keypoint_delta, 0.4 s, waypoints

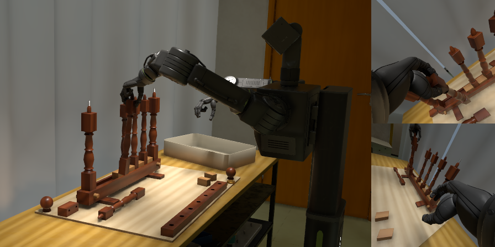R 103 384 2189, -15 92 -37, -94 -25 -23, 45, tips 13 11 105, 20 68 106, 5 68 106, -8 34 56, -18 33 50. L -190 281 1828, -13 99 11, 90 16 -40, 26, tips 12 -18 105, 20 -56 105, 5 -56 105, -8 -36 47, -18 -35 43. Base. Camera 658, 1 19 98, 100 -4 0

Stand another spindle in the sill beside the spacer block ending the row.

R500500499504500502496498500t500500500i500500500m500500500r500500499l500500500 L467505525481496508507500496t502487497i499505499m501505498r500500500l500500500 B500500500
